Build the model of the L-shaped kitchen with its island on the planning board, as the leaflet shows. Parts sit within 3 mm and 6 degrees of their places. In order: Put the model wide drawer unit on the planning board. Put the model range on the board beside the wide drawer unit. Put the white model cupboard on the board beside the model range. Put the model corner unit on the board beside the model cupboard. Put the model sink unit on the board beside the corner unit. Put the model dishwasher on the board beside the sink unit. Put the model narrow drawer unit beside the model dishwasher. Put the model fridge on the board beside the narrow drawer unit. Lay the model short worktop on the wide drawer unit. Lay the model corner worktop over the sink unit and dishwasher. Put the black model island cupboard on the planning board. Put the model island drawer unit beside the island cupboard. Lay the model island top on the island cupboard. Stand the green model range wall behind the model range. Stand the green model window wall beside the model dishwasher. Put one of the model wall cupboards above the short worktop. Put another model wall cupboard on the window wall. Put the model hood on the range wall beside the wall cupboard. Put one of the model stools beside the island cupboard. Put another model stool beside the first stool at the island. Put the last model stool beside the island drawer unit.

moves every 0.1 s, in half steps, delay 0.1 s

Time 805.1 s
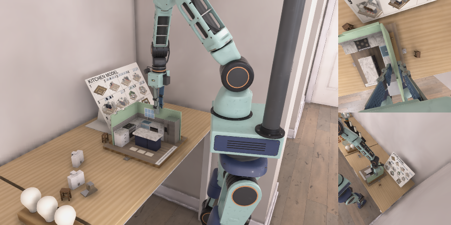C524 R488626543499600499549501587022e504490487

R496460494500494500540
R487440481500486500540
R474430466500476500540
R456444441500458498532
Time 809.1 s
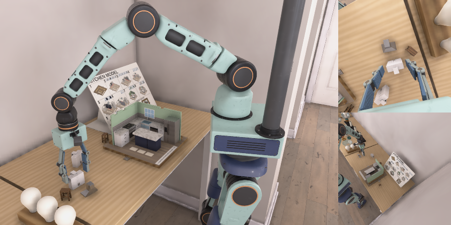C524 R418649450500600500439500421074e481518457

R498508498
hold
hold
hold
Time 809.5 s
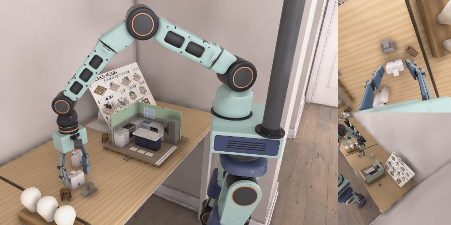C524 R418651449500600500439500421074e480520457

R502500502500500500473
hold
R500500500
hold
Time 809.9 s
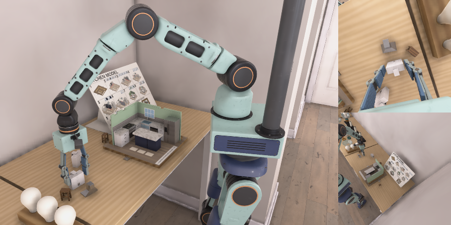C524 R418651450500600500439500421058e480520457

hold
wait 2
R500500500500498500490
hold
hold
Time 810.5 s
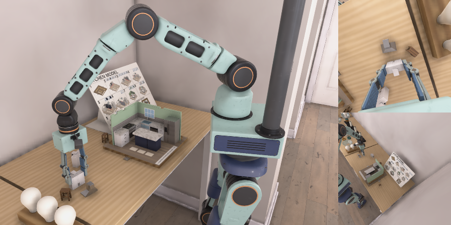C524 R418651449500600500440500420053e480520457

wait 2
R500482500
R502462502
R508434506
R515414513
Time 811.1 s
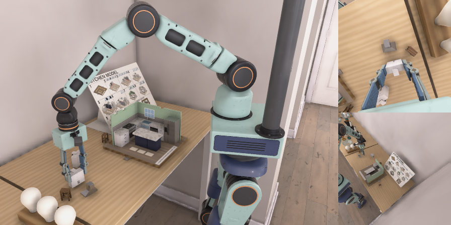C524 R418647450500600500440500420053e481517457

R529402524500496498500
R542400537498494498500
R557412554498494498500
R570430566500496498500
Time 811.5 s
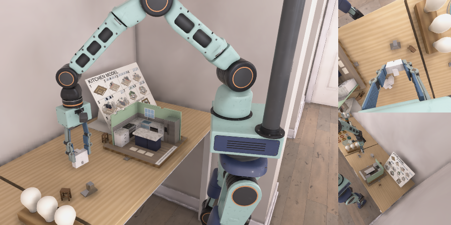C524 R424627455500600499442499419053e492502462

R573450579500496498500
R571466589500494496500
R562484600500494496500
R552494607500494496500
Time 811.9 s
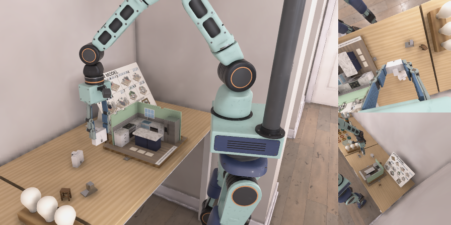C524 R440615471500600499445499416053e506488471

R537498614500494498500
R525500618500496498500
R513502619500496498500
R503504612502496498500
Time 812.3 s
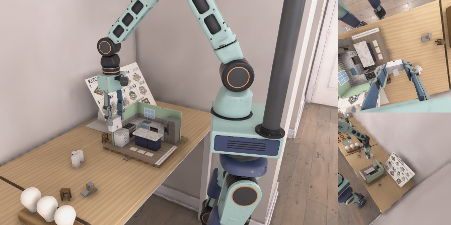C524 R448614495502600498448499414053e510486481

R498502598502498500500
R497504578
R497510550
R497514522
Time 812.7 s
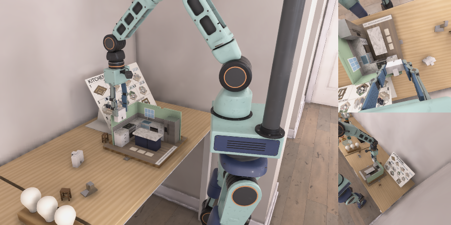C524 R449615517502600498450499413053e508488490

R498510508
hold
hold
hold
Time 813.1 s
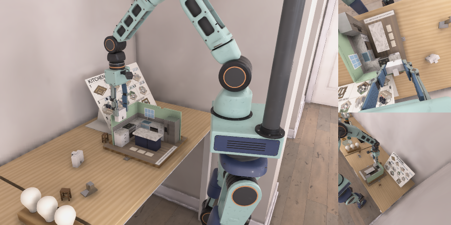C524 R448617520502600498450500413053e506490492

R498502500500498500500
R496504502
R492506504
R490506503
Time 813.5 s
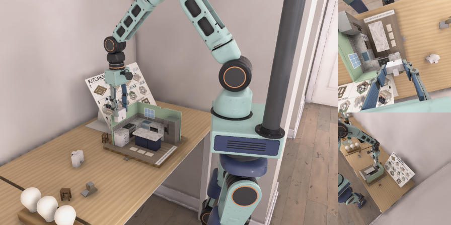C524 R448618520502600499451500413053e506490492

R492506502
R494508502500498500500
R496510502
R498510500
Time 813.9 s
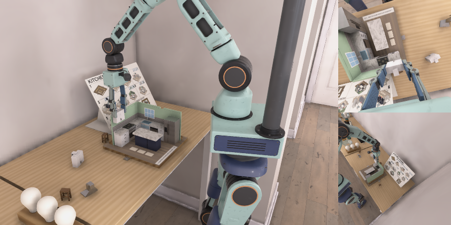C524 R446619521502600498452500413053e504492493

R500510500
R502512500
R500512500
R500510500
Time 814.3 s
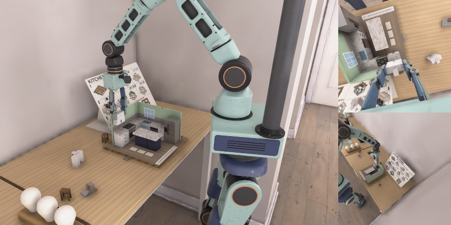C524 R446622521502600498452500412053e503493493

R500510500
R500512500
R500512500
R500510500
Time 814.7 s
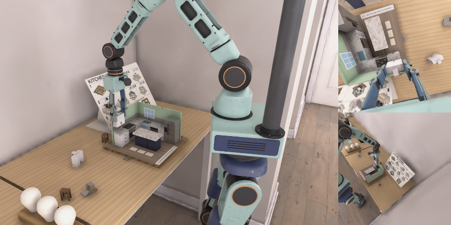C524 R446624521502600498452500413053e502494493

R500508500
R500500500
hold
hold
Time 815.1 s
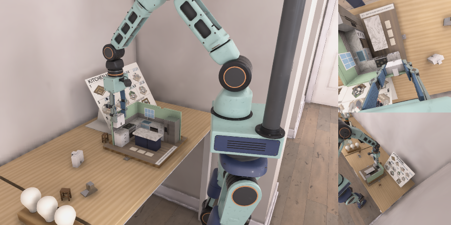C524 R446625521502600499452500412053e501494494

hold
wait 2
R500500500500500500510
R500500500500500500509
hold
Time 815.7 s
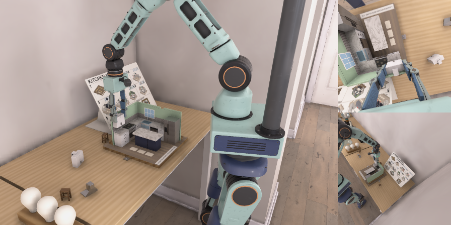C524 R446625521502600498452500412055e501494494

hold
hold
hold
R500482500
R498462500
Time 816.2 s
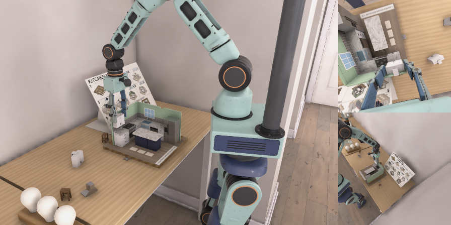C524 R446624521502600498452500412062e501494494

R494444496
R485438487
R464448464500496500500
R440464440500492500500
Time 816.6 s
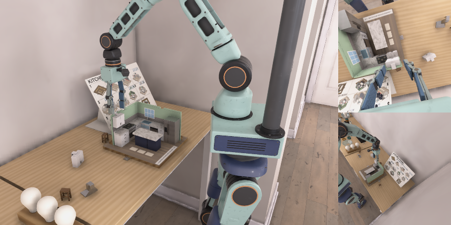C524 R443612519502600499452500412062e506490491

R424482425500488500500
R419494419502484500500
R417506415502482502500
R417520415500482502500
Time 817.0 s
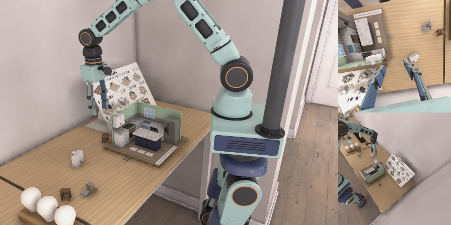C524 R427609502502600500461501408062e500493485

R426546425500484502500
R438570438500484504500
R453590453500484504500
R470598470500486502500
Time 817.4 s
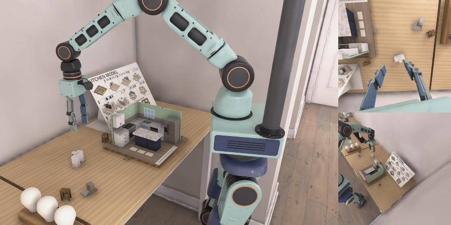C524 R412620487501600500473500404062e488505480

R483592485500490502500
R492578496500494504500
R498554500
R502536500
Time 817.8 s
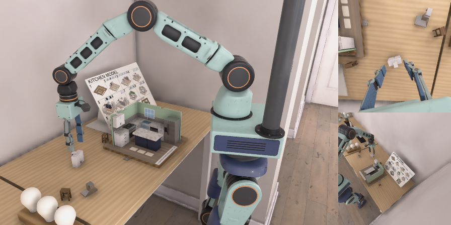C524 R408639484500600500480500402062e479517478

R502518500
hold
hold
R500500500
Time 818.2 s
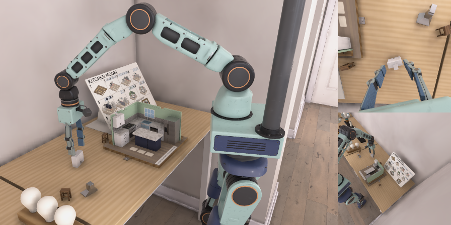C524 R408642484500600500480500402062e478519478

R500502500500500500512
R500508500
R502516500500498498500
R502526500
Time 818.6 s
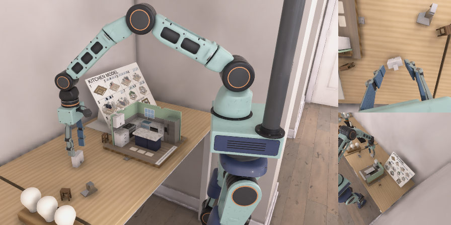C524 R408643484500600500480500402073e478520479

R500534500
R500530500
R500520500
R500512500
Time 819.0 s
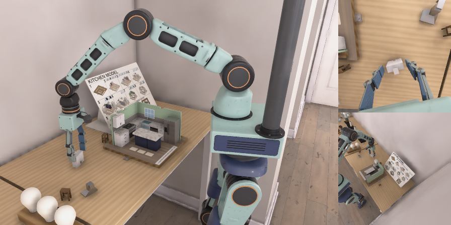C524 R409650484501600500480500402074e476524479

R500508500
hold
R500502500
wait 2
R500500500500500500473
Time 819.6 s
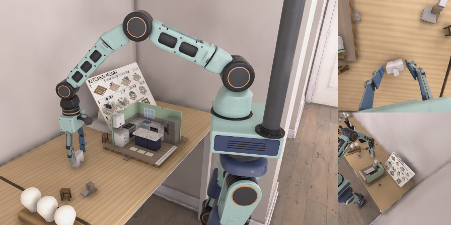C524 R408651484500600500480500402074e475525479

hold
hold
hold
hold
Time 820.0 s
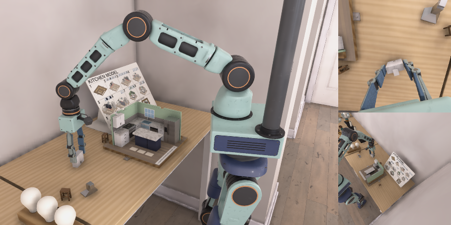C524 R408651484500600500480500402053e475525479

hold
hold
R500500500500500500490
hold
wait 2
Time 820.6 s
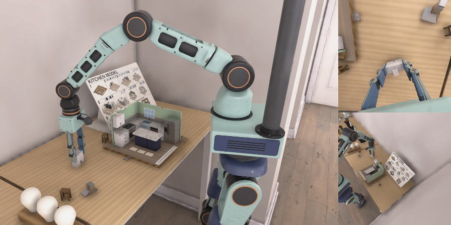C524 R408651484500600500480500402053e475525479

hold
R502482500
R504458500500504500500
R512430503500512500500
R524414503498522500500
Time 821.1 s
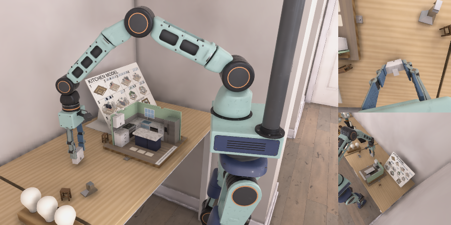C524 R409645484500600500478500402053e477522479

R544404509498540500500
R565402514500556498500
R587416517498564496500
R601434524498568496500
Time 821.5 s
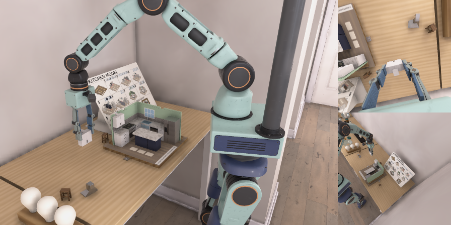C524 R420625486499600500447499415053e488505477

R610452533498570496500
R616466539498572496500
R617480547500572496500
R611490557500572498500
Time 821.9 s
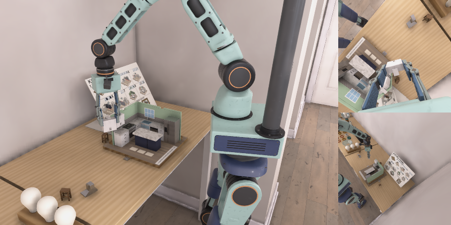C524 R444615493499600498412499453053e506488476

R608498567498572498500
R602500576498570498500
R593502584500570496500
R589502590500570498500
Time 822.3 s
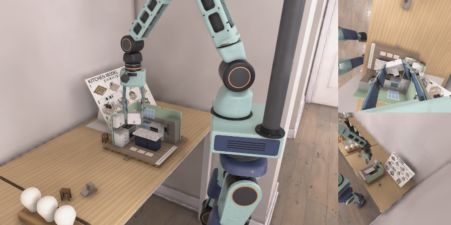C524 R467614508499600497400499506053e518481478

R579500589500556498500
R569500586500544498500
R557502578500530498500
R546504565502516498500
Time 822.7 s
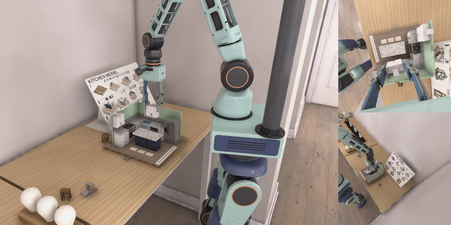C524 R484615527498600497411500545053e523479484

R531510544
R515516521
R504512508500500500500
R500504502
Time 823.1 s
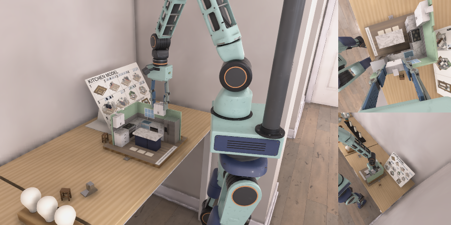C524 R490617535499600497413500549053e522480489

hold
hold
R500500500
R502502504
R504504508
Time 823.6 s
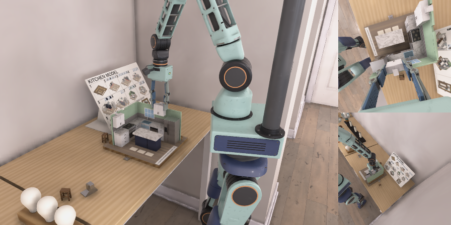C524 R490617535498600497413500549053e522480489

R504506508502500500500
R504508506
R502508502
R500510502
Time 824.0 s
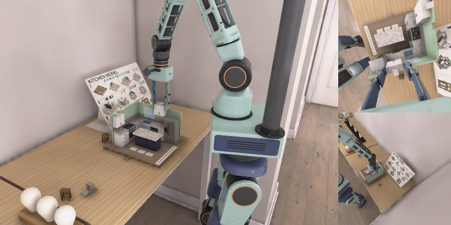C524 R491619536498600498413500549053e521481490

R500510500
R500510500
R502512500
R500512500
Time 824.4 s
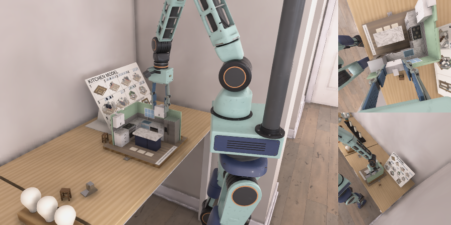C524 R491621536498600498413500549053e519482491

R500512500
R500510500
R500510500
R500510500
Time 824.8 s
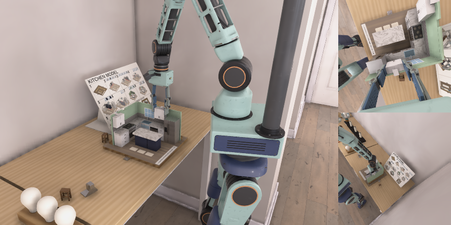C524 R491623536498600498413500549053e518483492

R500510500
R500510500
R500500500
hold
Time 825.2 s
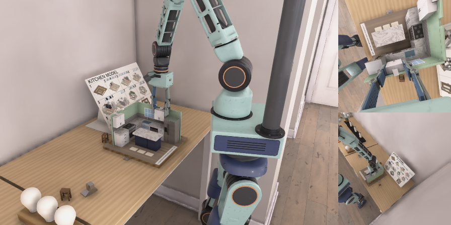C524 R491625537498600498413499549053e516484493

hold
hold
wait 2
R500500500500500500510
R500500500500500498509
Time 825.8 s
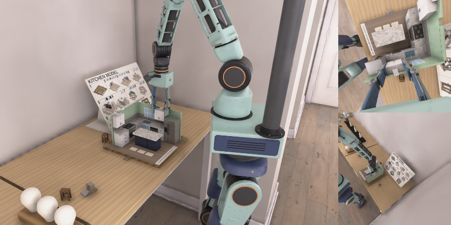C524 R491625537498600498413500549053e517484493

hold
R500500500500500500500
hold
hold
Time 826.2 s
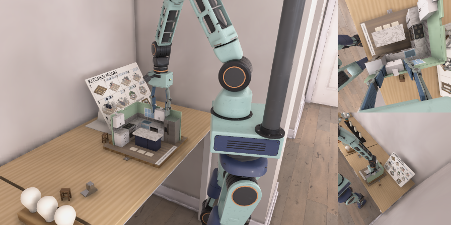C524 R491625537499600498413500549062e516484493

hold
R500480500
R498460498
R489448481500498500500
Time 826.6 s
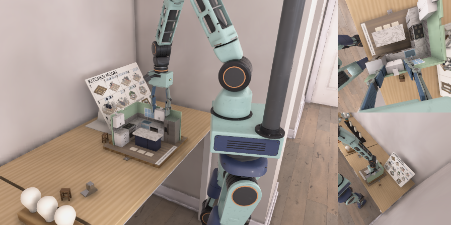C524 R491623537499600498413500549062e518483492

R474452460500496500500
R456468433500490500500
R444484408500480500500
R434492394500468500500
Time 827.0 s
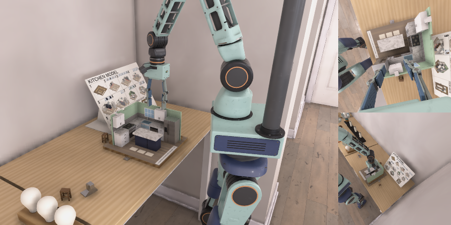C524 R485614528499600498411500545062e524479484

R433496392500458498500
R431498390500452500500
R431498388500450500500
R431498388500450500500
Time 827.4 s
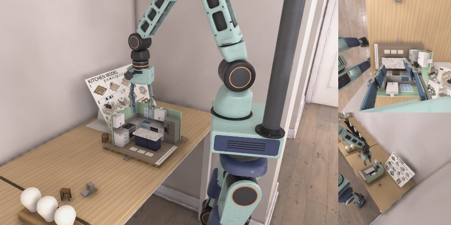C524 R471612505500600499402500518062e523479476

R433502390498452500500
R433506390498452502500
R433508392498452502500
R433514390500450502500
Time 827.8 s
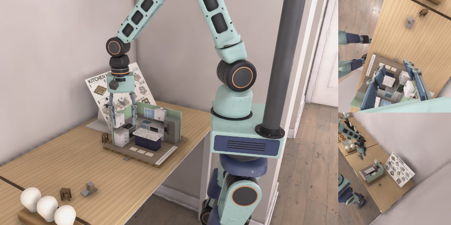C524 R456613481501600500402501481062e517482469

R432524394500452502500
R436536398498452502500
R440550402498452502500
R445568412500458502500
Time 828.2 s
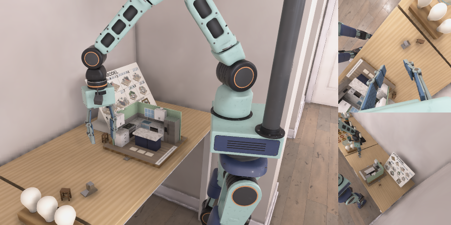C524 R441618457501600500416501446062e506489461

R454584429500468502500
R471588454498478502500
R483582477498488502500
R492562494
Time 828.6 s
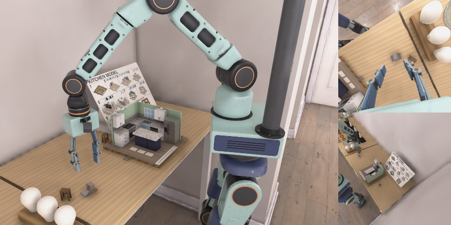C524 R431634441501600500433501426062e493503453

R498542500
R500520502500500502500
hold
hold
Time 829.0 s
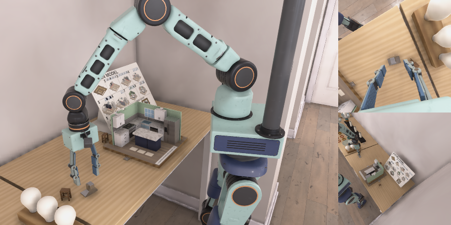C524 R431644441501600500434500425062e488509452

hold
hold
R500508502500500502476
R502518504
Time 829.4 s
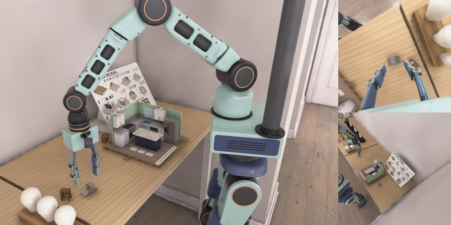C524 R430644441500600500434500425062e488509452

R504528502
R502532500
R500528500
R500518500
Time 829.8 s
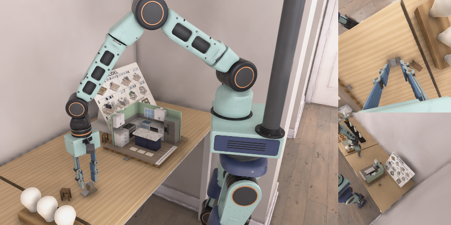C524 R431650441500600500434500425038e486512452

R500512500
R500506500
R498502500
hold
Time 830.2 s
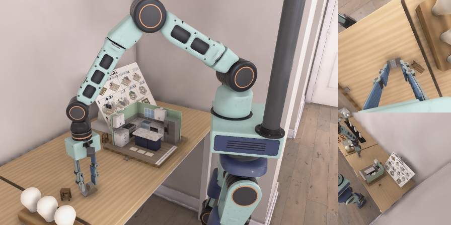C524 R431653441499600500434500425038e485514451

R500500500
hold
R500500500500500500473
hold
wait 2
